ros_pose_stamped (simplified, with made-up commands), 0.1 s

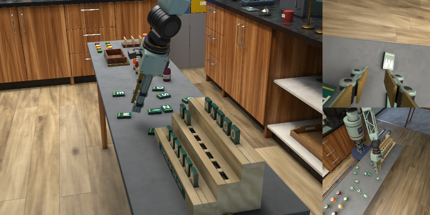R 818 -507 84, 25 -30 -92, -13 -95 27, 40. Camera 1034 858 642, -20 -90 -39, -97 23 -2
pose: {position: {x: 0.8176, y: -0.5066, z: 0.0837}, orientation: {x: 0.979, y: -0.048, z: 0.134, w: 0.146}}
gripper: {position: 0.0398}

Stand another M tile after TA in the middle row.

pose: {position: {x: 0.8260, y: -0.5318, z: 0.0745}, orientation: {x: 0.971, y: -0.061, z: 0.210, w: 0.101}}
